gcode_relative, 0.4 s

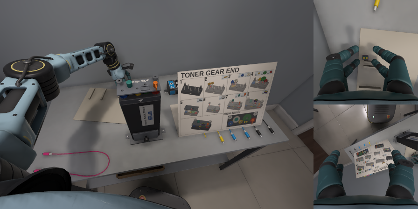R 363 -249 495, 0 0 -100, 0 100 0, 112, tips 19 -66 131, 19 66 131, -19 66 131, -19 -66 131. L 605 315 63, 6 -27 -96, -97 -24 1, 30, tips 19 23 131, 19 -23 131, -19 -22 131, -19 22 131. Base. Camera 127 19 596, 59 15 -80, 25 -97 0

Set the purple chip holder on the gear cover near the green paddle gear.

T2 G91 G1 X0.0 Y0.1 Z-2.5 A0.0 B0.0 C0.0 S30.0
